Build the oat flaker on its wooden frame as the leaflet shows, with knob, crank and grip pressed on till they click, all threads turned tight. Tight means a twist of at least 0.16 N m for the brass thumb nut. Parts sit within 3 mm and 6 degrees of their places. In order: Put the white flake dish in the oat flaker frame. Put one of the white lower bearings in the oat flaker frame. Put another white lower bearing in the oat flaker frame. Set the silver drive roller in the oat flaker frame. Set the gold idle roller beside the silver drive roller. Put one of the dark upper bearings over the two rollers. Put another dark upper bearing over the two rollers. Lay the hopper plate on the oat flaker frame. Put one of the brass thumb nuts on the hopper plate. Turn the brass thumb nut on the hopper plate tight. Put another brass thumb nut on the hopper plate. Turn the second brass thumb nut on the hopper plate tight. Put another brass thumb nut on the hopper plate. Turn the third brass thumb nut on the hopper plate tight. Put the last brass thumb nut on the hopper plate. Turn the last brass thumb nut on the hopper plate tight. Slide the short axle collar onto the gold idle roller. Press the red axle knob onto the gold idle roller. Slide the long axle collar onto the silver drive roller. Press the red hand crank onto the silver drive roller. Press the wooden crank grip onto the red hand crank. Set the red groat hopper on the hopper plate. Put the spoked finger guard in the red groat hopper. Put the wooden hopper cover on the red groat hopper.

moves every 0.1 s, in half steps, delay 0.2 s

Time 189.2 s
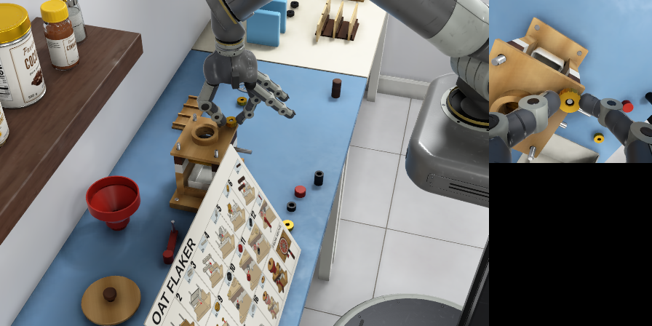C543 R490733542500600500600500498019t500477675i530626655m500519678r470625656e535608474

R498500501500578500500
R499500503500532500500
hold
hold
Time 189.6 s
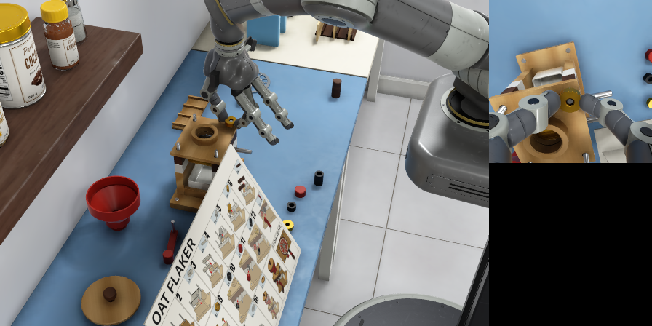C543 R489733542500600500582500443019t500477675i530626655m500520678r470625656e532616466

R501500502500500500500t500510497m500483494r500502498
Rt500502499m500496499r500501499
Rt500499500m500501500r500501500
Rt500498500m500502500
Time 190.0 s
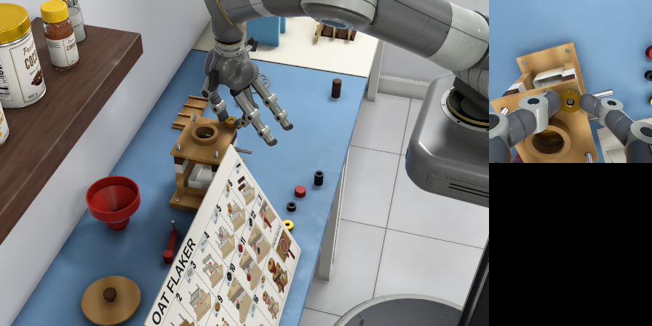C543 R489733542500600500582500442020t500477675i530626655m500520678r470625657e532616466

Rt500497500m500503500
Rt500497500r500500501
R500500500r500501500
Rt500499500i500499501m500502499r500500501
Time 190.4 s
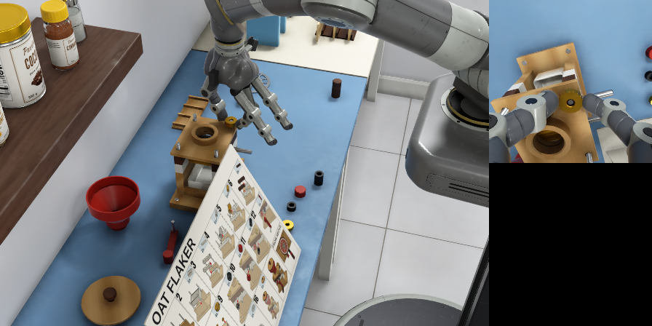C543 R490733542500600500582500443026t500474675i530626655m500524678r470626656e532616466

R500498500500486500500
R500496500500444500500t500499501m500502500
R501494502500406500500i500499501
R501494502500392500500
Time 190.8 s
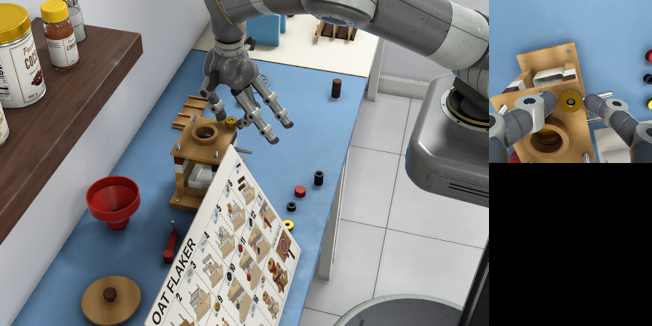C543 R489733542500600500592500460029t500473675i530626656m500525678r470624658e533613469

R501498502500390500500
R500500500500390500500
R500498500500392500500
R500498500499392498500
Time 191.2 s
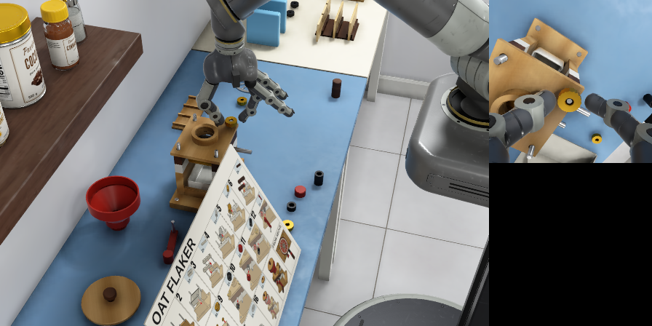C543 R490732542500600500591500541031t500472676i530625657m500526678r470623658e538603480

R500500500499390498500
R500500500500392500500e517478541
R500498500498392501500
R500498500500392500500
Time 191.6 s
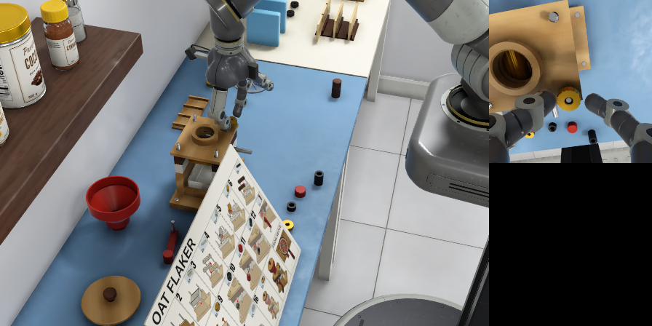C543 R489732542500600500530500596031t500472676i530625657m500526678r470623658e542597490

R500500500500392500500
R499500498500392500500
R500498500500392500500
R500500500499392498500
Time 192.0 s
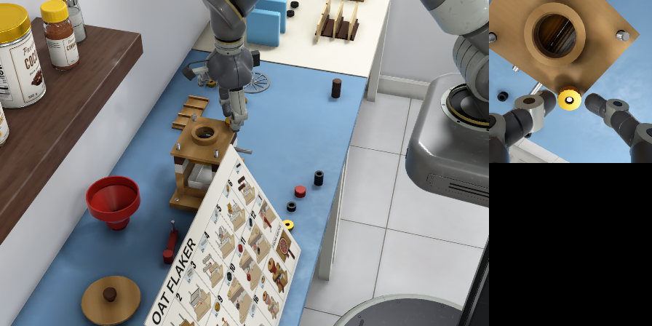C543 R489732542500600501448499586031t500472676i530625657m500526678r470623658e546593500

R500500500499390498500
R500500500500392500500
R500500500498392501500e513494532
R502500499499392503500
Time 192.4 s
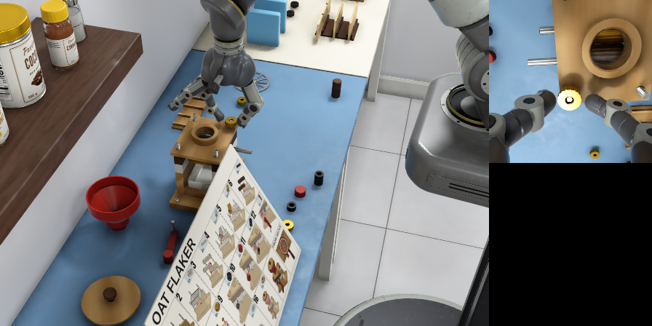C543 R489732542500600501402500518031t500472676i530625657m500526678r470623658e549592509

R500500500499392503500
R501500502500392500500
R500498500502392499500
R500500500502392499500
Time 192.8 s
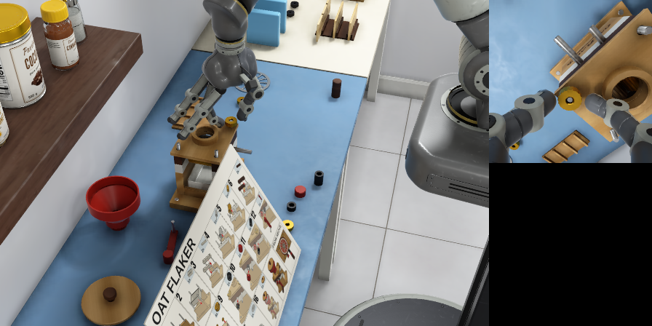C543 R489732542499600500421499439031t500472676i530625657m500526678r470623658e552591516

R500500500502392499500
R500500500499392498500
R502500499499392498500
R500500500500390500500
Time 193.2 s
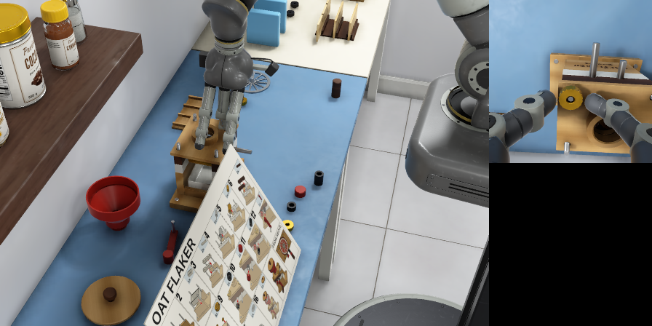C543 R489732542500600500493500400031t500472676i530625657m500526678r470623658e555591524

R500502500500390500500e510504527
R500504500500392500500
R500506500500406500500
R501504502500448500500
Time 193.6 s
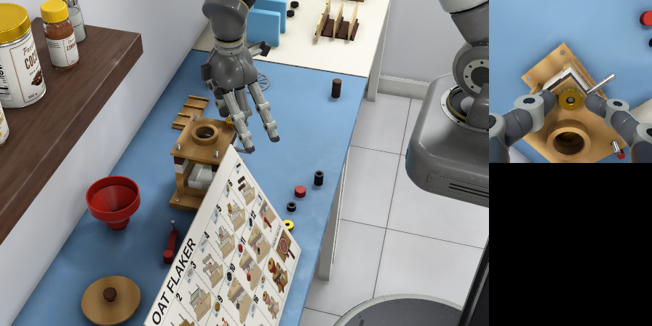C543 R489733542500600500570500429031t500472676i530625657m500526678r470623658e557592530

hold
hold
hold
Rt500506500m500495500
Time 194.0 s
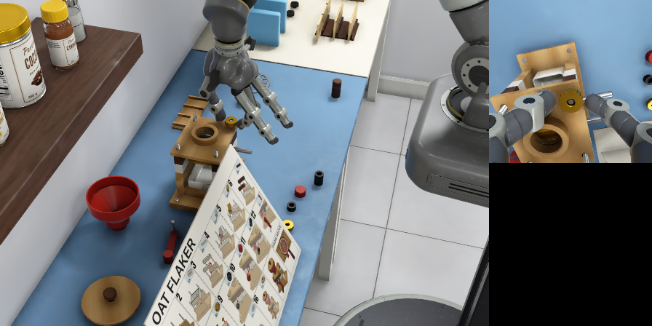C543 R489733542500600500585500447031t500472676i530625657m500526678r470623658e557593533

hold
Rt500506500m500495500
Rt500502500m500495500
Rt500507497i500498502m500490496r500500499
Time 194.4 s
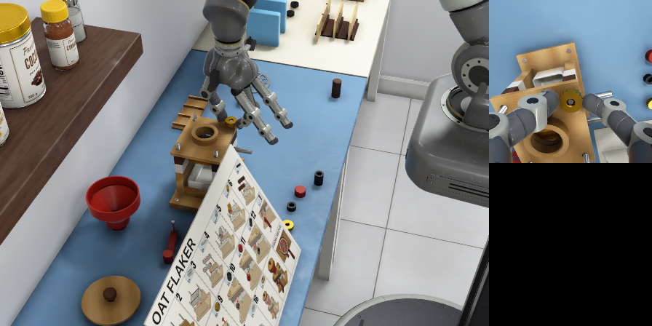C543 R489733542500600500584500446023t500477676i530625657m500522678r470623658e557593533

Rt500516494i500493506m500476490r500497502
Rt500524489i500493506m500465482r500494505
Rt500524489i500492506m500465482r500494505
Rt500524489i500492506m500464482r500495504
Ri500492506r500495503
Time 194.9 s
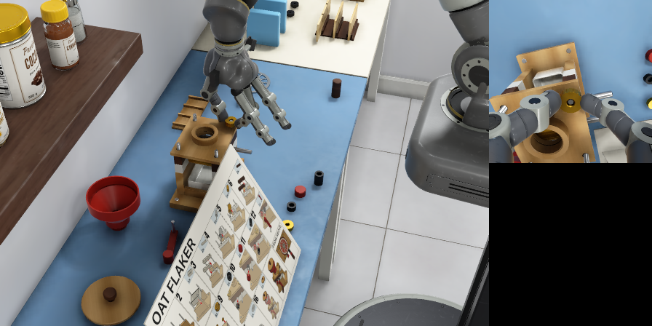C543 R490733542500600500584500446019t500478675i530619662m500520677r470615665e557593533

Ri500492505r500496503
Ri500492505r500497502
Ri500492505r500496503
Ri500512492r500505496
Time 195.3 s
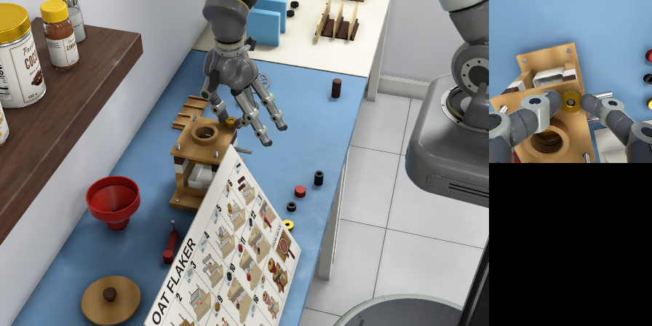C543 R489733542500600500584500446018t500479675i530609669m500520677r470610669e557593533

Rr500507495
Ri500513490
Ri500508494r500509493
Ri500508493r500506495
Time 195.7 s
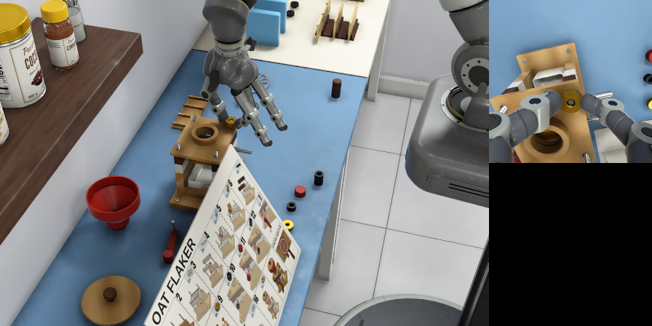C543 R489733542500600500584500446018t500479675i530617663m500520677r470614666e557593533

Rr500505496
Rr500505496
hold
hold
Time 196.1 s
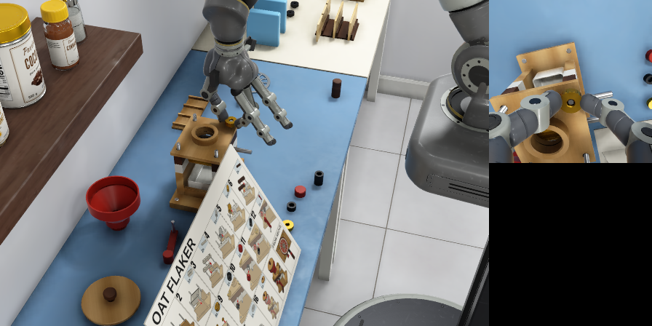C543 R489733542500600500584500446018t500479675i530626656m500520677r470620662e557593533

hold
R502500499500546500500
R502500499500592500500
R499498498500608500500
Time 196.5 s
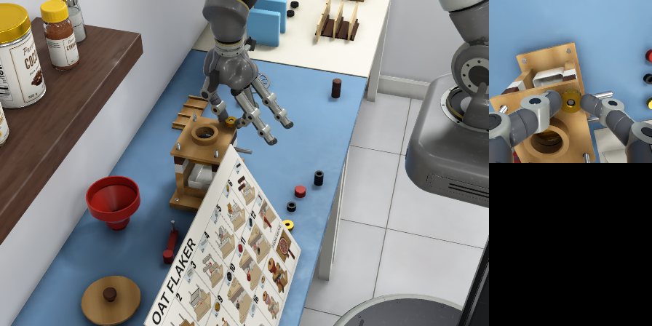C543 R490733542500600500576500435018t500479675i530626655m500520677r470622660e557593532

R499498498500610500500
R499500498501610502500
R499500498501608502500e487494461
R500498500500608500500
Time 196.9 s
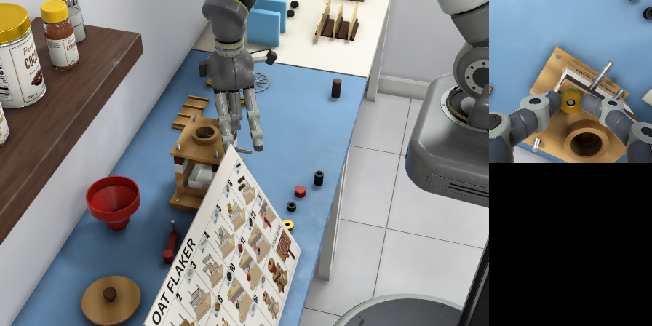C543 R490733542500600500502500400018t500479675i530626655m500520677r470622660e554592525

R498500501498610501500
R498500501498610501500
R498498501498608501500
R498500501500608500500
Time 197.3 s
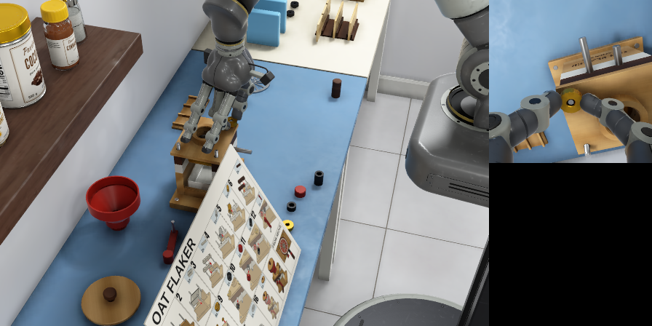C543 R490733542499600499426499432018t500479675i530626655m500520677r470622660e552591518

R498500501501608497500
R498500501501608497500e481508455
R498500501502608499500
R499500503502610499500
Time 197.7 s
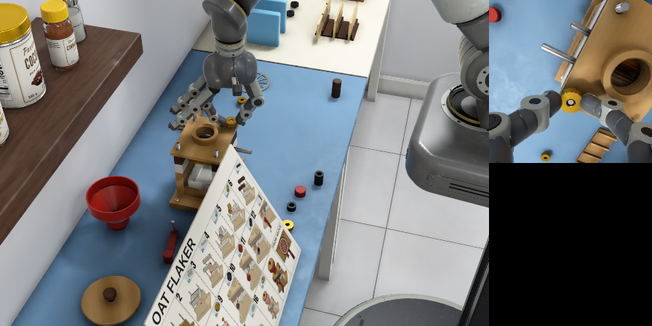C543 R490734542500600499400500509018t500479675i530626655m500520677r470622660e548592509

R499500503500610500500
R499500503500608500500
R500500504500608500500
R500500504500608500500
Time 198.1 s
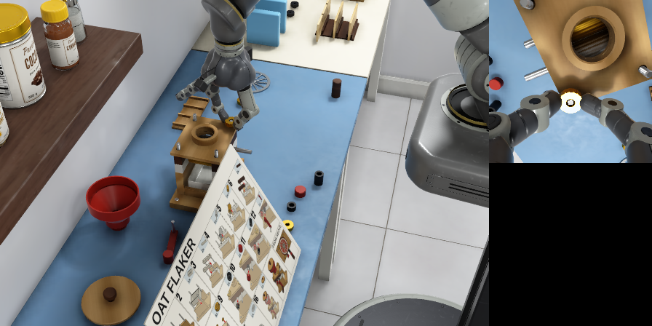C543 R489734541500600500441500581018t500478675i530626655m500520677r470622660e545594501

R502500503502610499500
R502500503502610499500e481522448
R502500503500608500500
R502500503500608500500
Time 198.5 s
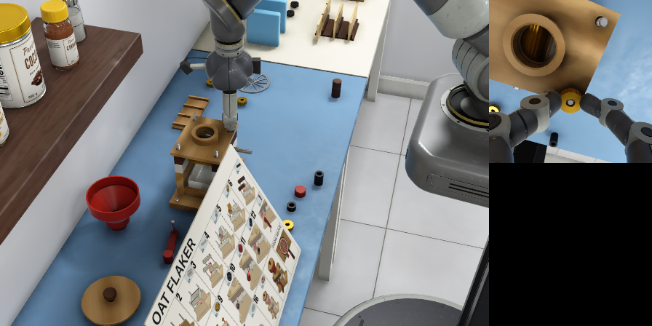C543 R489734542500600500521500598018t500478675i530626655m500520677r470622660e541598491

R502500503500610500500
R504500502502610499500
R504500502502608499500
R504500502500608500500
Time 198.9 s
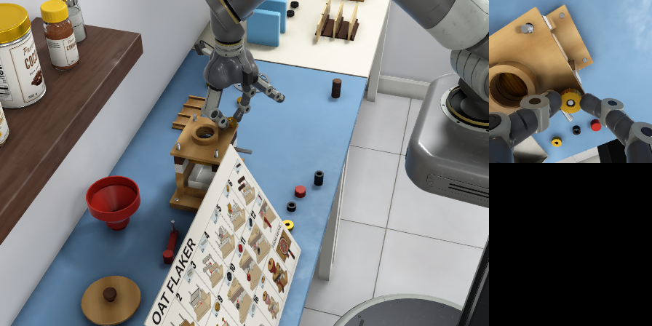C543 R489734542500600500592500540018t500478675i530626655m500520677r470622660e538604480

R503500501500608500500
R503500501500610500500e477552446
R503500501500602500500
R503500501500562500500
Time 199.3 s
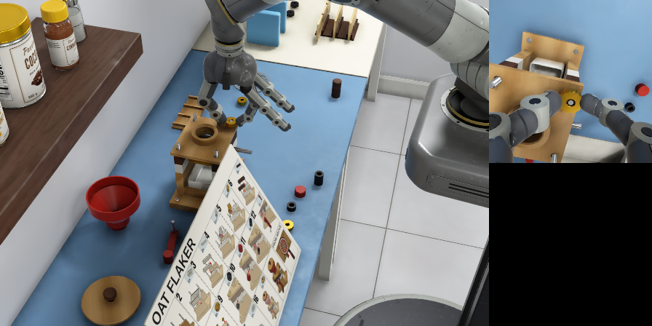C543 R489734542500600500595500468018t500479675i530626655m500520677r470622660e533613469

hold
R501500502499502498500
hold
hold
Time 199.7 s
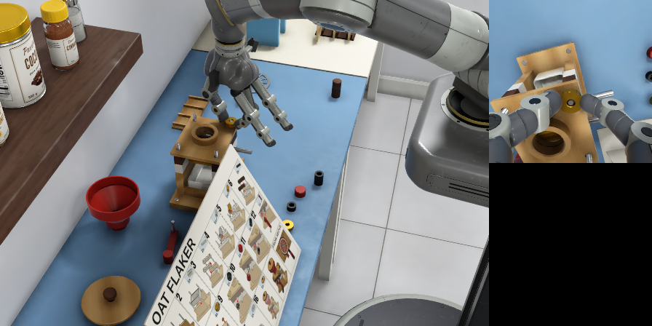C543 R489734542500600500582500443018t500479675i530626655m500520677r470622660e531617466

Rt500518493m500472488r500504497
Rt500506498m500490497r500501499
Rt500499500m500501500r500499501
Rt500498500m500502500
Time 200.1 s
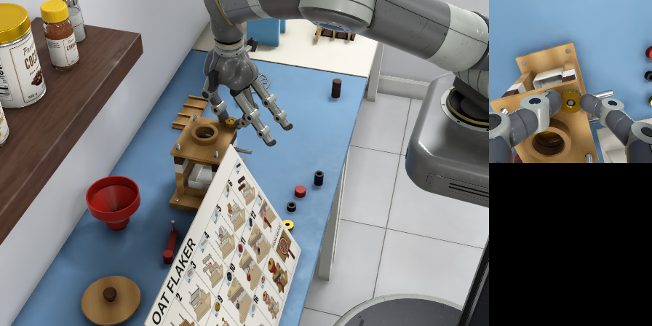C543 R489734542500600500582500443019t500478675i530626655m500521678r470623658e531617466

Rt500497500m500503500
Rt500497500m500503500
hold
Rt500498500r500501499
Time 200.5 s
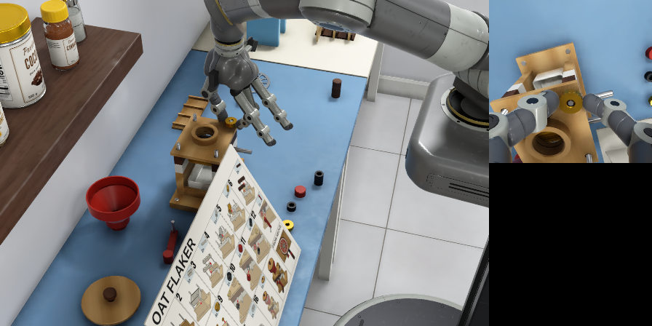C543 R490734542500600500582500443026t500475676i530626655m500524678r470622660e531617466

R500498500500492500500t500498500i500499501r500502498
R500496500500452500500m500501500
R502494499500412500500r500503497
R501494502500394500500i500499501r500504496
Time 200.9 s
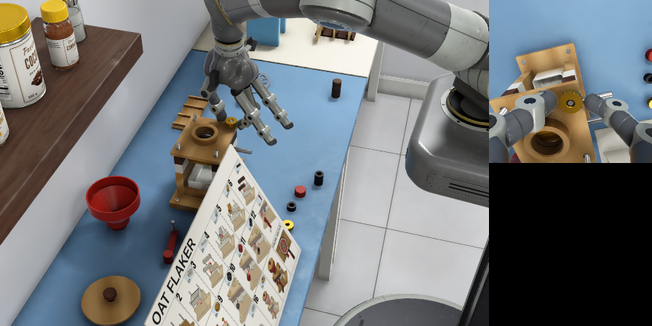C543 R489733542500600500590500457029t500473676i530626656m500525678r470621660e532615468

R501496502500390500500r500505496
R500498500500390500500
R500500500500392500500
R500500500500392500500r500501499
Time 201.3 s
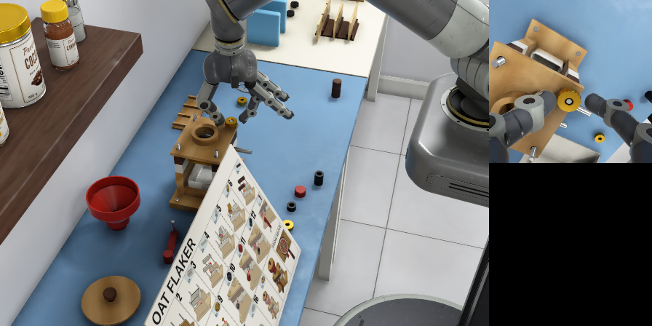C543 R490733542500600500593500538030t500472676i530625657m500526678r470624658e537605478

R500498500500392500500
R500498500500392500500
R500500500500392500500
R500500500499392498500
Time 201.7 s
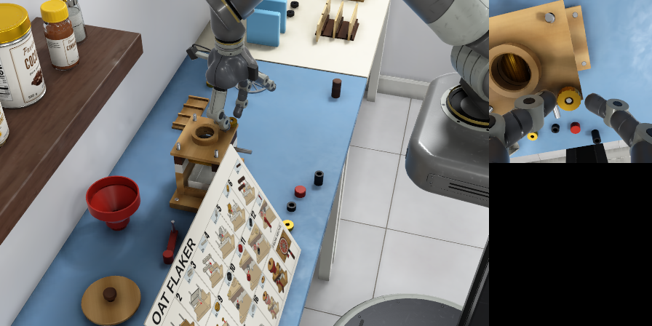C543 R490733542500600501524499597031t500472676i530625657m500526678r470625657e541598489

R500500500499390498500
R500500500498392501500
R500498500498392501500e515488538
R501498502500392500500
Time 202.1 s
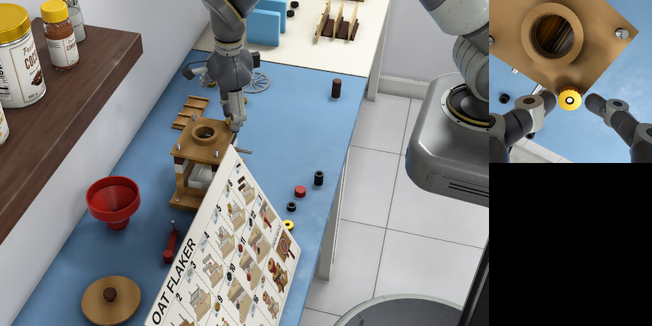C543 R489733542500600500452500588031t500472676i530625657m500526678r470625657e545594499

R500500500500392500500
R500500500500392500500
R500500500500392500500
R500500500500392500500
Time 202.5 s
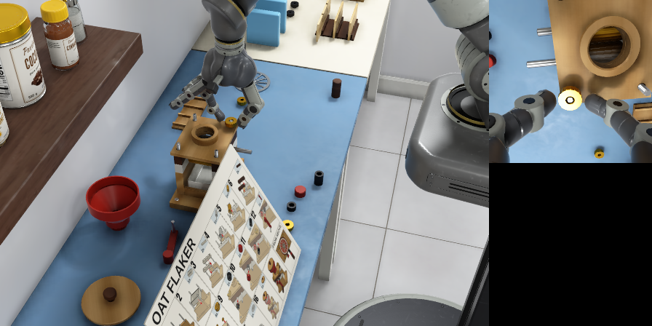C543 R489733542500600500403500523031t500472676i530625657m500526678r470625657e548592508

R500500500499392503500
R500500500498392501500
R501498502500392500500
R500500500502392499500e509502525
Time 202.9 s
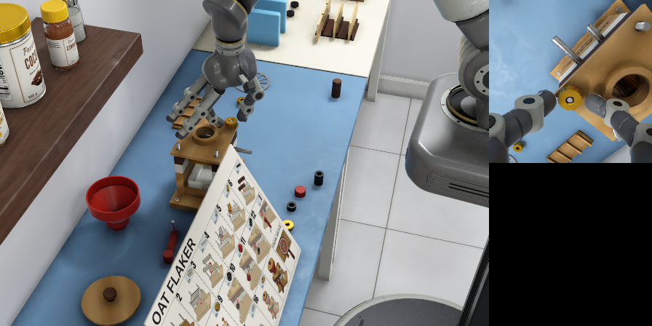C543 R489733542499600499418499442031t500472676i530625657m500526678r470625657e552591516

R501500497502390499500
R501500497502390499500
R501500502500392500500
R501500502500392500500
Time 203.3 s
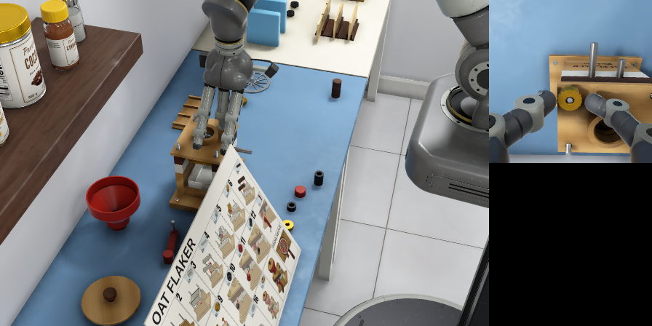C543 R489733542500600500489500401031t500472676i530625657m500526678r470625657e554591523

R500500500500392500500
R500504500500392500500
R500508500500400500500
R500506500500438500500
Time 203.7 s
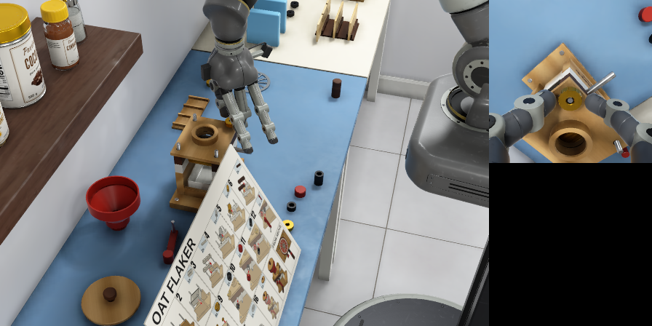C543 R490733542500600500567500426031t500472676i530625657m500526678r470625657e557592531

hold
R500500500500498500500
Re498498494
hold
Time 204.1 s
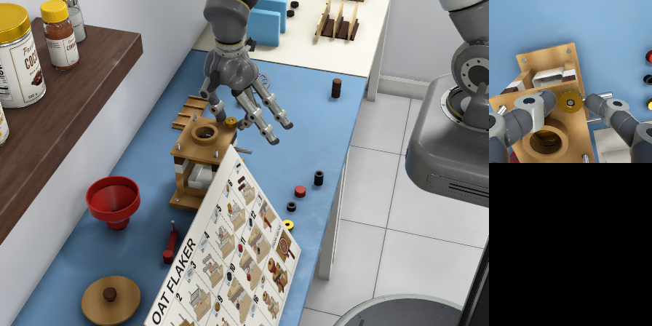C543 R490734542500600500585500447031t500472676i530625657m500526678r470625657e557593533

hold
Rt500504500m500496500
Rt500505500m500495500
Rt500505500m500495500
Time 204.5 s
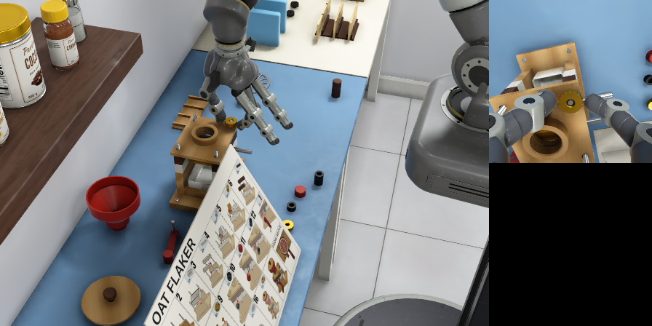C543 R490734542500600500585500447029t500473676i530625657m500525678r470625657e557593533

Rt500505500m500495500
Rt500504499m500494498r500499501
Rt500512495i500497503m500480492r500495504
Rt500521491i500493506m500468484r500493506
Rt500523489i500491508m500464481r500493506
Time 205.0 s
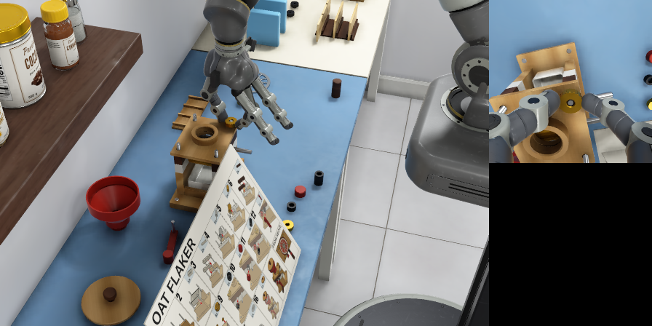C543 R490734542500600500585500447021t500477676i530624657m500521678r470624658e557593533

R500498500t500524490i500492506m500464482r500492506
Rt500523490i500492506r500492506
Ri500493505r500492506
Rr500492505
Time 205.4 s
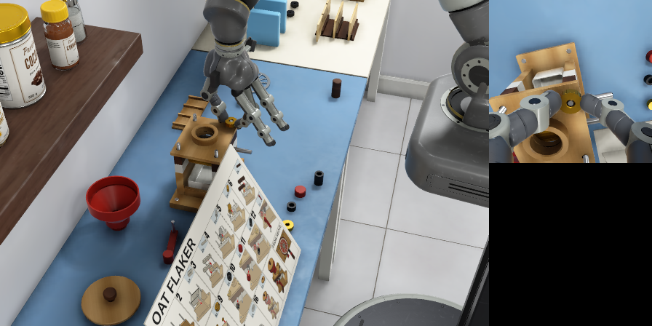C543 R490734542500600500585500447019t500478675i530611668m500520677r470614666e557593533

Rr500492505
hold
Ri500502499r500493504
R500496500
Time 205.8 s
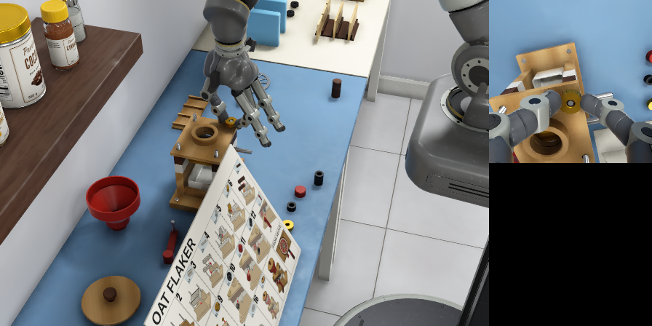C543 R490734542500600500585500447019t500478675i530606672m500520677r470605672e557593533

hold
Rr500497501
hold
Rr500497501
Rr500496501
Ri500505496r500514492
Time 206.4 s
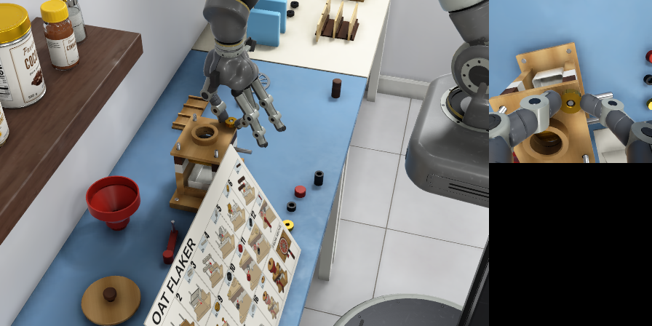C543 R490734542500600500585500447019t500478675i530608670m500520677r470597675e557593533

Ri500506495r500514492
Ri500508494r500514492
Ri500512491r500513491
Ri500512490r500513490
Ri500509492r500512491
